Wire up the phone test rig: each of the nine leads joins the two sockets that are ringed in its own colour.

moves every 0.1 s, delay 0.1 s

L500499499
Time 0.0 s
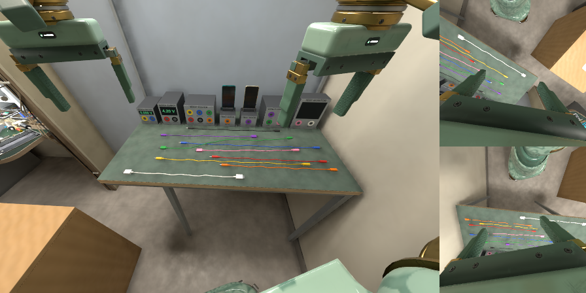C545 R543537306500600501404500471110e609512300 L440538318501600499404500471110e400502262 E484544

R500497499 L500497499
R500492498e501489495 L500492499e503488496
R500484498e502480492 L501484498e505477492
R501477497e502474491 L501476497501500500500e507470491
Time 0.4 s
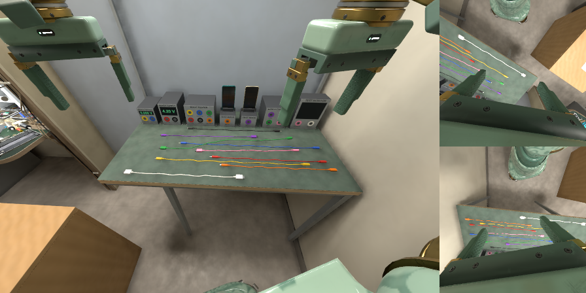C545 R543536306500600500404500471110e609512299 L440537318501600499404500471110e400502261 E484544

R501473498501500500500e501472491 L501472498e508469492
R500474499e501473492 L500474500e508471494
R500476500e501474493 L500476500e506475495
R500478500e501476494 L500478500e505476496
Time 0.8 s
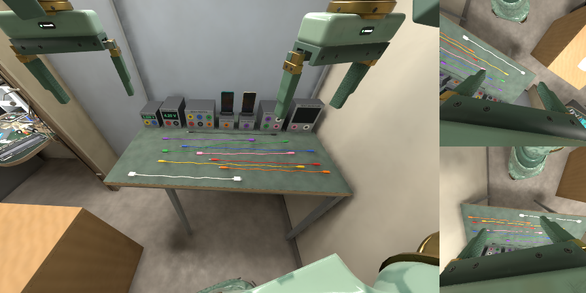C545 R542535309500600501404501471110e608510300 L439536321501600500404501471110e402499262 E484544

R500477500e501475494 L500477499e505477496
R500477500e501475494 L500478500e505476496
R500478500e501475494 L500478500e505477497
R500478500e501476495 L500478500e505478497
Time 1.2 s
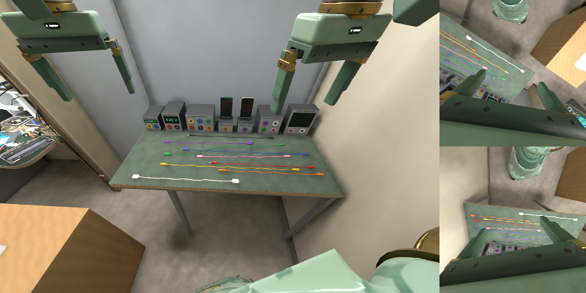C545 R541535312500600501404501471110e607509300 L438536324501600500404501472110e404498263 E484544

R500478500e500477495 L500479500e504479498
R500480500e500478496 L499480500e504480498
R500482500e501479496 L499481500e503481499
R500486500e501481497 L500486500e501483500
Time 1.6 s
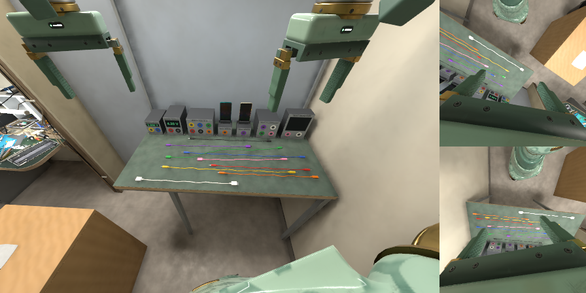C545 R540536315500600501404501471110e606508301 L437536327501600500404501471110e405498265 E484544

R500492500499500500500e501487498 Le500489500
R500498500 L500498500
hold
hold
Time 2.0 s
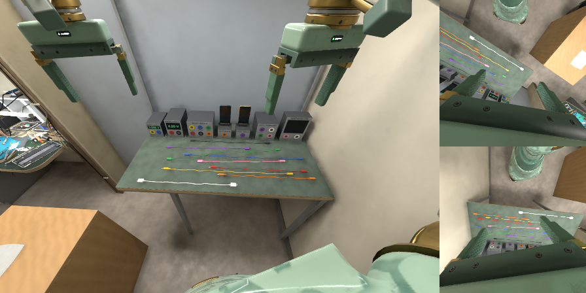C545 R539538317500600500404501471110e606508301 L437539328501600500404501471110e405498266 E484544

hold
hold
L501500499
L501503500499501500500
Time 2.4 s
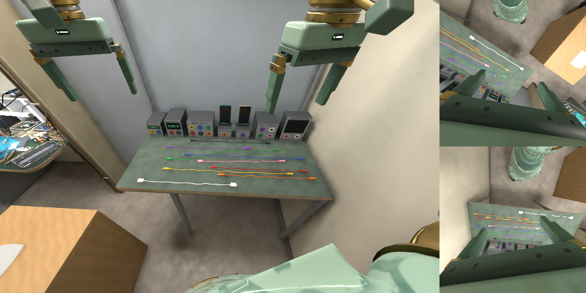C545 R539538317500600500404501471110e606508301 L437538328501600500404501471110e405498266 E484544

L503509501499503500500
L505515501499505500500e498511507
L506520501498506500500e497517510
L508526501498508500500e497521512
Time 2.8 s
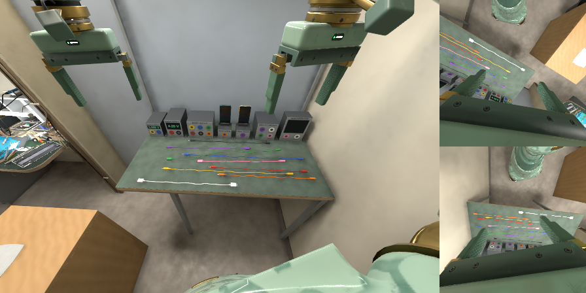C545 R539538316500600500404501471110e606508301 L438543329501600498403500476110e404500267 E484544

L510531501498510500500e496526512
L513535501499512499500e496530513
L515538500499513498500e495535512
L517542499500513497500e495540512
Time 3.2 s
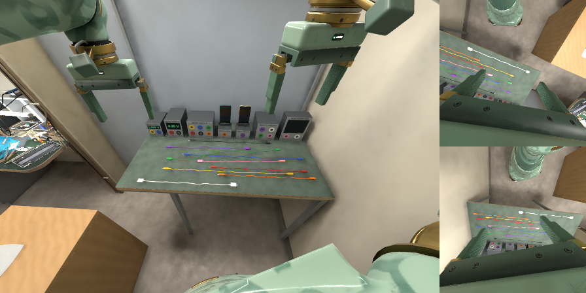C545 R540538316500600500404501471110e606508301 L443557329501600496400500491110e403511272 E484544

L518544497500514496500e495544511
L519544496501514495500e496547508
L520544495503514494500e496552505
L521543494504513493500e497557501
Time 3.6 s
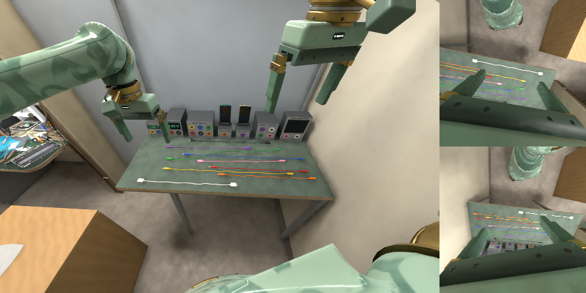C545 R539537316500600500404501471110e606507301 L450575328506600496401506511110e401529277 E484544

L521542493505511491500e499561497
L519539492506510490500e499560491
L516536492508508491500e500559486
L513534492509505491500e502560481
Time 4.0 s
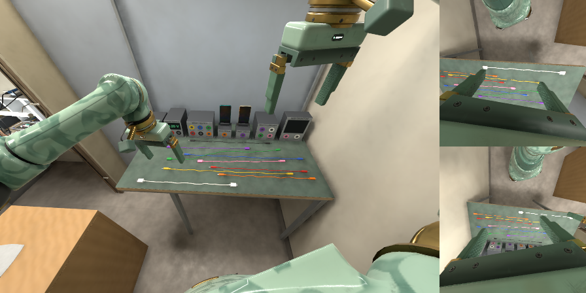C545 R539538317500600500404500471110e606508301 L459592326518598502406516528110e401554276 E484544

L509532492509502491500e503560475
L503530492509499491500e505557470
L497529491509497493500e506554465
L491528490509494495500e507550461
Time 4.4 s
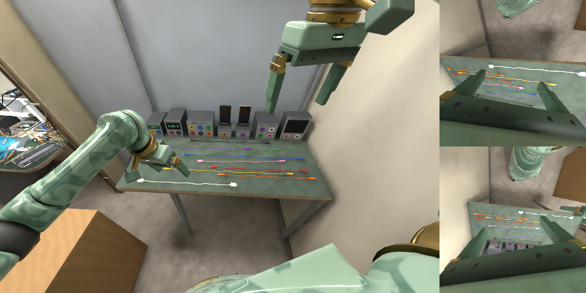C545 R539538316500600500404500471110e606508301 L461606322530594514409524533110e402578266 E484544

L486527489509492496500e508546457
L480526487508491498500e509541454
L474525485507490500500e510535453
L470525482505488502500e510529453
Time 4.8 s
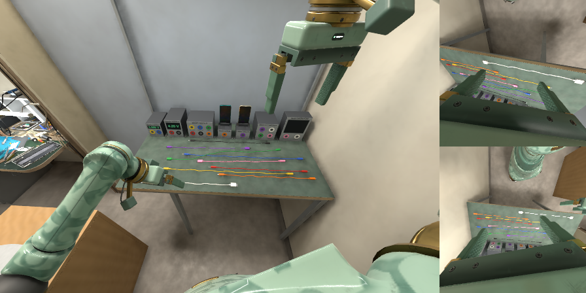C545 R540538316500600500404500471110e606508301 L455617318531590529406524526110e405597248 E484544

L467524480504488504500e510524454
L466522477503488506500e510520455
L465520476502489507500e510515457
L466518475501489507500e509511460
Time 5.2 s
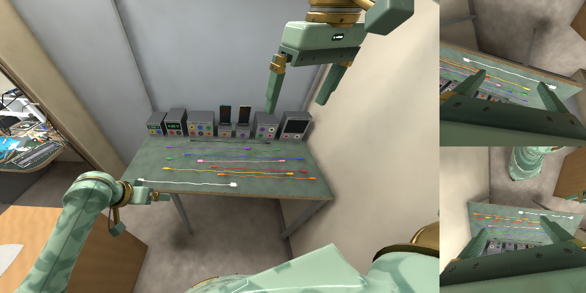C545 R540538316500600500404500471110e606508301 L441626309520590539402517511110e409608229 E484544

L468515475500490507500e508508463
L471513475500492507500e507505468
L475510478499493507500e506503473
L479508480499494506500e505502478
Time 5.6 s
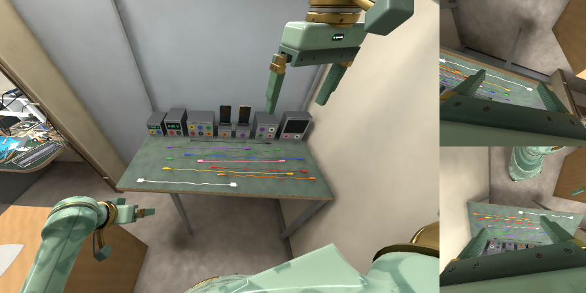C545 R540538317500600500404500471110e606508301 L428632298506591542400507498110e412611213 E484544

L483505484499495505500e504501483
L488504488499497504500e503500487
L493502493499498503500e502500493
L497501497e501500497
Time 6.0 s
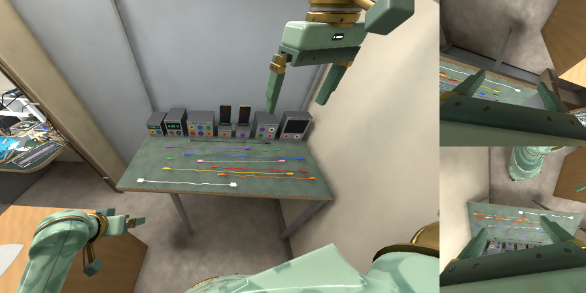C545 R539538317500600500404501471110e606508301 L421634292497591541400501492110e414612205 E484544

hold
hold
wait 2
R499500500500500501500
R498502499499501502500
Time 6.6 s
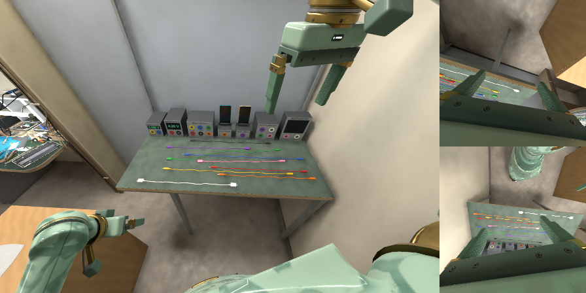C545 R539538317500600500404500471110e606508301 L421634292496591540400500491110e414612204 E484544

R497504498497501502500
R495507498496502503500
R493509498495503505500
R491510496493504506500
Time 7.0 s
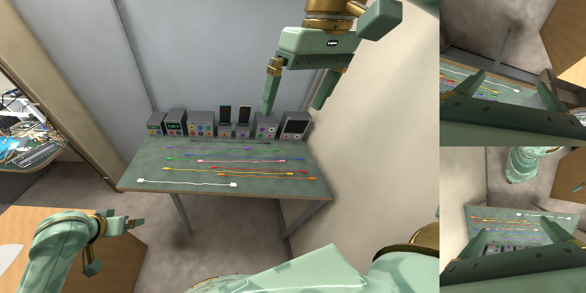C545 R538540316496600496404495474110e606510302 L421634292496591540400500491110e414612204 E484544

R490511495492505507500
R488513493490506508500e504514503
R487513492488507509500
R485512491486509510500
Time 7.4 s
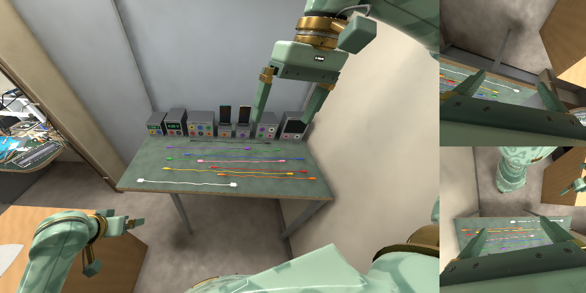C545 R533545313485598484403482483110e607515304 L421634292496592540400500491110e414612204 E484544

R484512490484511511500
R482511489482513511500
R481509488479515511500
R480506488476517511500
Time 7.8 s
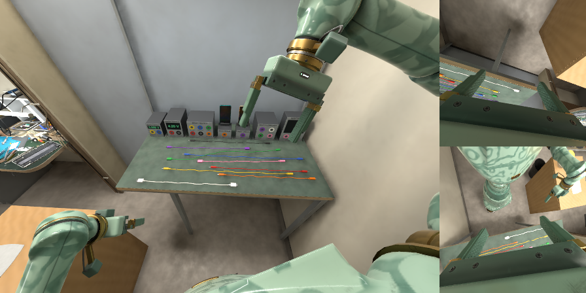C545 R526550309467588465406466505110e609524305 L421634292496591540400500491110e414612204 E484544

R480503489473520511500e509529497 Le499500500
R481499492471522511500e509531495
R482496496468524510500e512529491
R483493500464525509500e512527489
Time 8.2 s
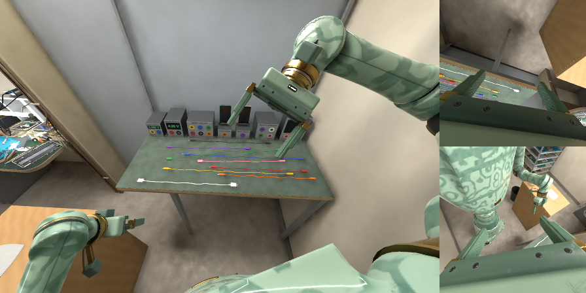C545 R518551305442563448419463546110e613535304 L421634292496592540400500491110e414612204 E484544

R484491506461526507500e511525488
R487491513458527506500e511523486
R490492521454529504500e514521482
R495495529451529503500e515518480
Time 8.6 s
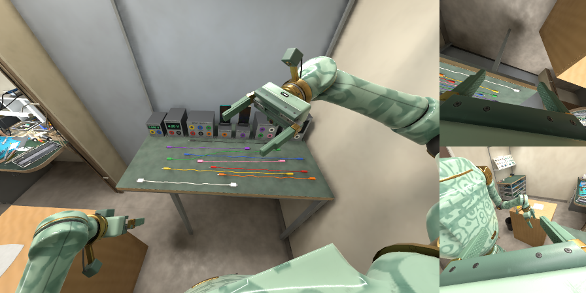C545 R512548309417525450448497585110e618545299 L421634292496592540400500491110e414611204 E484544

R500499537448529503500e514515479
R506506544445530502500e514514477
R511516548444530502500e514509477
R518526550442530502500e513504478
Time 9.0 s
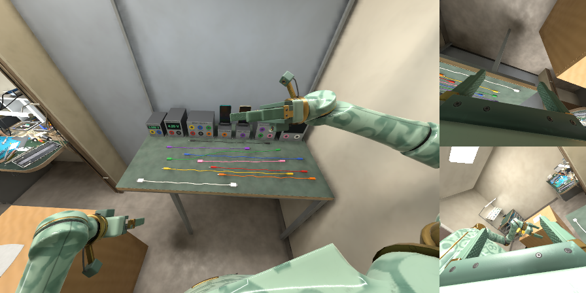C545 R512549325402496483484563576110e623552291 L421634292496591540400500491110e414612204 E484544

R524536550441530502500e513500478
R531548548440530502500e512498479
R536558543440531502500e511495481
R540566536440533503500e508495485
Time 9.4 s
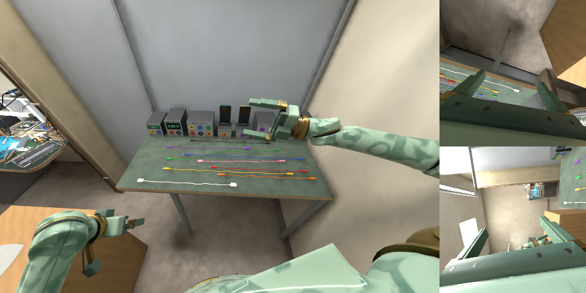C545 R523565345404499529500600505110e628553282 L421634292496591540400500491110e414612204 E484544

R541571528440536504500e506499487
R539569520444537506500e502508491
R502498498500500500500 B500500500
hold
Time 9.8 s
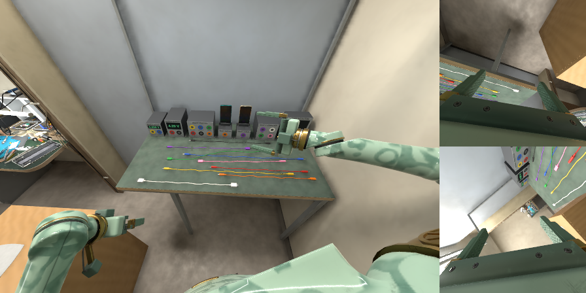C545 R533582353416517551492590456110e631552278 L421634292497592540400500491110e415612204 E484544

hold
R502500499501500500500
hold
R502499499500500500500
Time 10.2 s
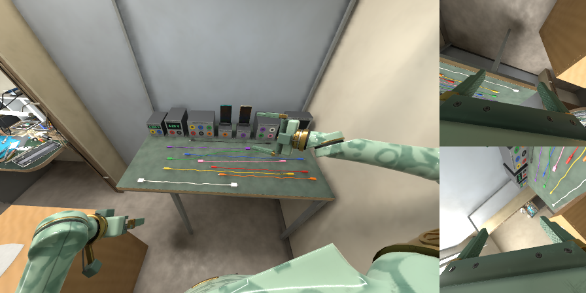C545 R533583353416518551492589455110e631551278 L421634292497592540400500491110e415612204 E484544

R498499499
R495499500
R493500500
R495500500
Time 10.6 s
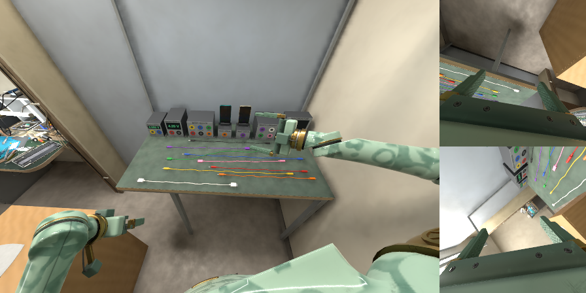C545 R531582353416518551492589455110e630552279 L421634292496591540400500491110e414612205 E484544

hold
R499499499
hold
hold
R502502500499503500500
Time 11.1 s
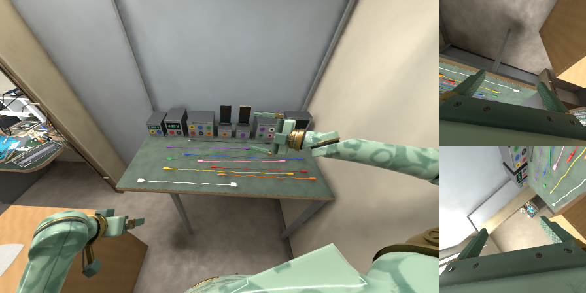C545 R530582353416518551492589455110e630553280 L421634292496591540400500491110e414612204 E484544

R504504500497507499494
R508508500496512498500
R511509501495516498497
R502499500500500500500
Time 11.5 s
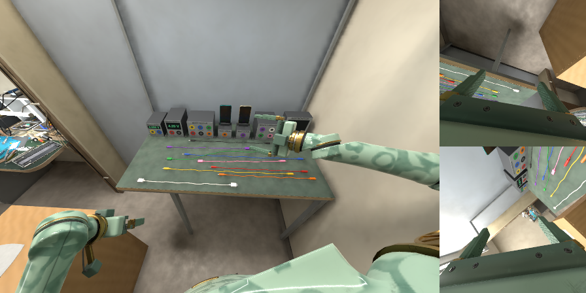C545 R532584353421521557489587453104e630556277 L421634292497591540400500491110e414612204 E484544

R502500500
hold
hold
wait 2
B502499503
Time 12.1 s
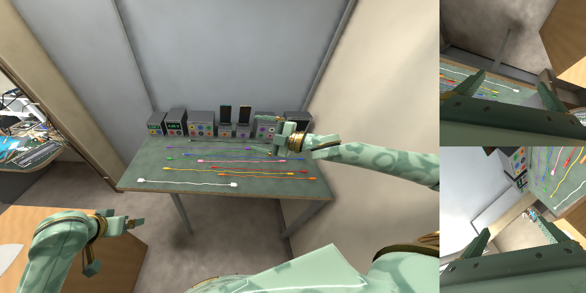C545 R532584353421521557489587453101e630556277 L421634292496591540400500491110e414612204 E484544

B506498509
B512496515
B517494521
B521493527
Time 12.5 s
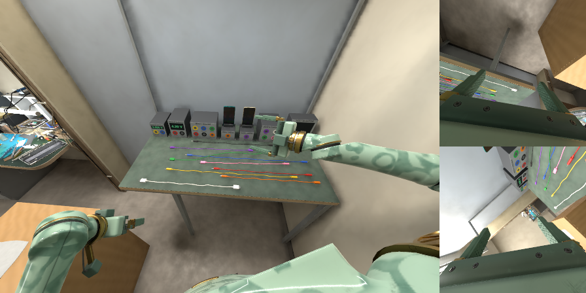C545 R532584354421521557489588453101e631556276 L421634292496591540400500491110e414612205 E484544

B525492532
B528492536
B530491539
B531490540
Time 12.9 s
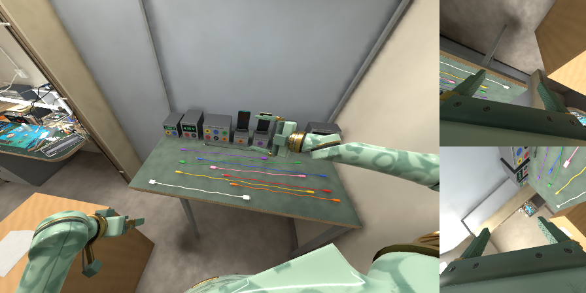C545 R532584354421521557489588453101e631556274 L420634292496591540400500491110e414612204 E484544

B531490540
B530491538
B528491536
B525492533
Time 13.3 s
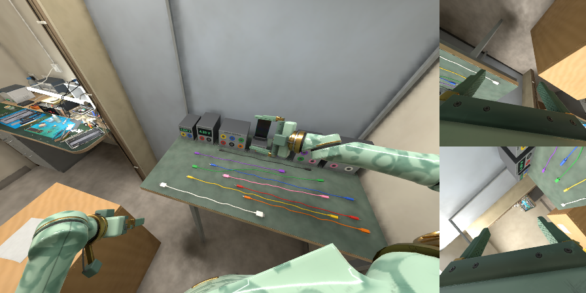C545 R532584353421521557489587453101e631556274 L421634292496592540400500491110e414612204 E484544

B522493529
B518494524
B514496518
B509497511
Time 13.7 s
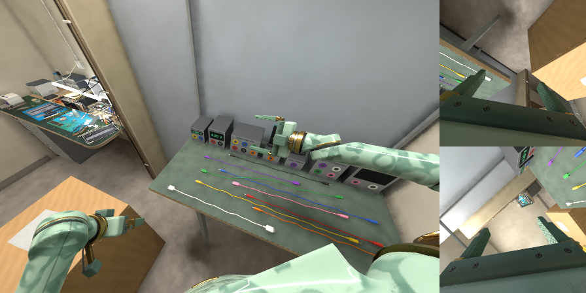C545 R532584353421521557489587453101e631556275 L421634292496592540400500491110e414612204 E484544

hold
hold
hold
hold
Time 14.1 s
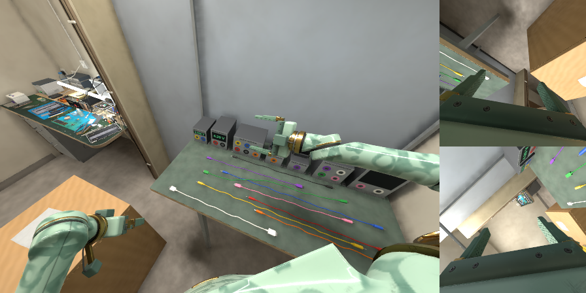C545 R532584354421521557489588453101e630556278 L420634292496591540400500491110e414612205 E484544

hold
hold
hold
E498501
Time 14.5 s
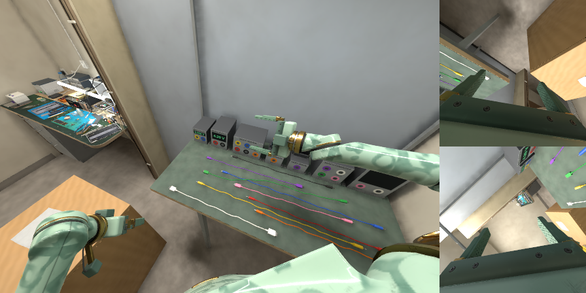C545 R532584353421521557489587453101e630556277 L421634292496592540400500491110e414612204 E484544

E481506
E454514
E426522
E415525
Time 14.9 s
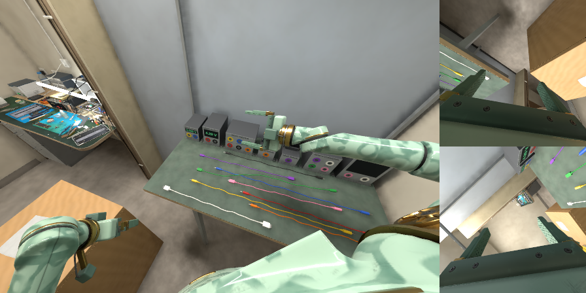C546 R519583356415521549494587452101e625555290 L415633284492591540402500481110e417611196 E478546

E426522
hold
hold
hold
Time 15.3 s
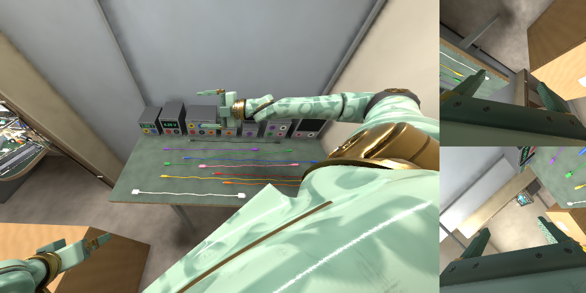C551 R482581357405521523508587452101e602553324 L403632258481591536411500454110e430609174 E461551

hold
hold
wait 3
R500500502498501500500
R501502506495504500500
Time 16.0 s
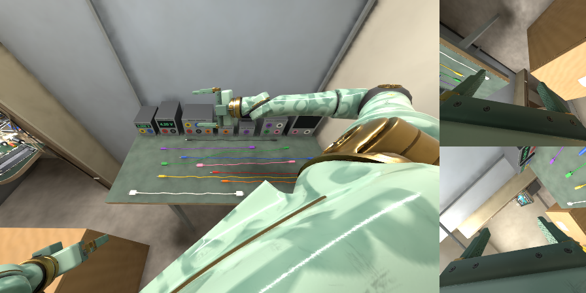C552 R480581357405521521508587452101e601553325 L402631257481591536412500453110e431609173 E460551

R502503512492508500500
R504505518488512501500
R506507523483516501500
R510510527479519502500e498513497
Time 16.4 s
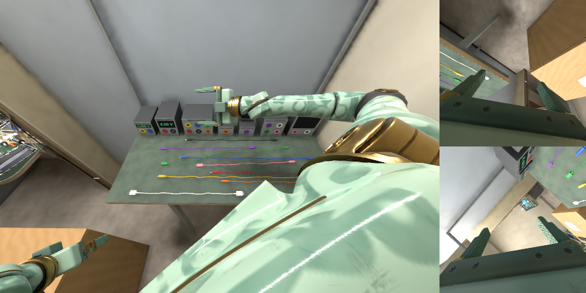C552 R482583363408524531500579439101e600556325 L402631257481591536412500453110e431609173 E460551

R514512530477523503500e497515496
R519516533473527505500e497519494
R526520535470531507500e497521493
R533524534468535508500
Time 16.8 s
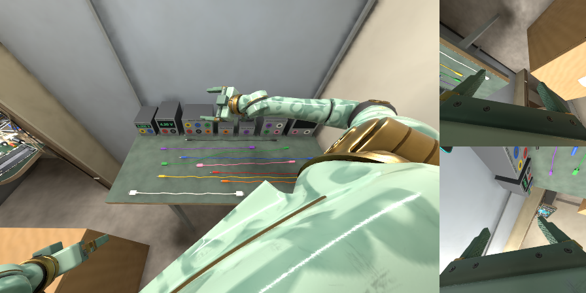C552 R488589376421534550472552419101e599562323 L402632257481591536412500453110e431609173 E460551

R541527531468538509500
R549531527467542511500
R557534521467545512500
R564537514467547512500
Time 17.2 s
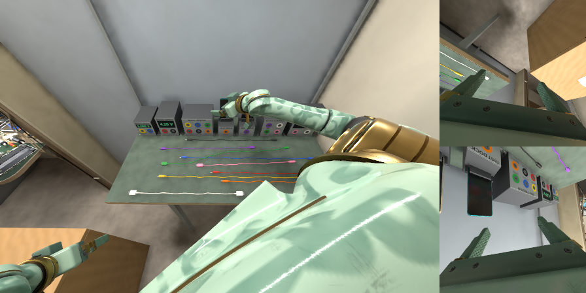C552 R507601388448553567424507435101e599571318 L402631257481591536412500453110e431609173 E460551

R568538505470549511500e499523480
R571539495472550510500e498525477
R574538486475551509500e499523476
R575536479477551507500e500520476
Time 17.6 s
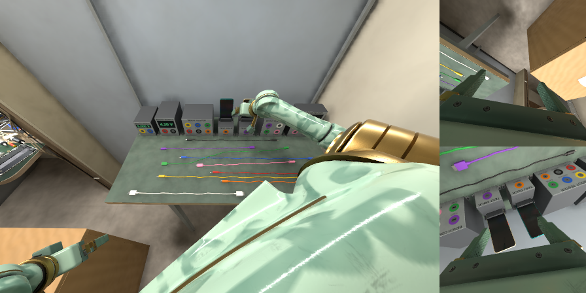C552 R535617389484576563403477504101e599581310 L402632257481591536412500453110e431609173 E460551

R573532472480549505500e500517476
R570528467483547502500e501515476
R567524463486545499500e501512477
R561519462488541498500e501511478
